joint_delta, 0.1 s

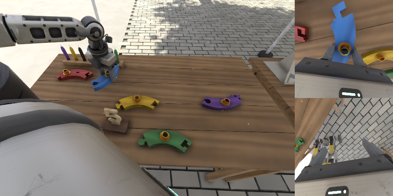R joints -6 104 30 121 -65 103 -142, 306 -351 287, 0 0 -100, 0 -100 0, 110. L joints 87 91 -101 109 -95 77 28, 335 450 65, 0 0 -100, 17 -99 0, 50. Torso joints 391. Base. Head 37 52. Camera 100 46 457, 49 38 -79, 61 -80 0

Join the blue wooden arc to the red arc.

R502506503495506503498500 L502548510503506512619490 T495 B500500500
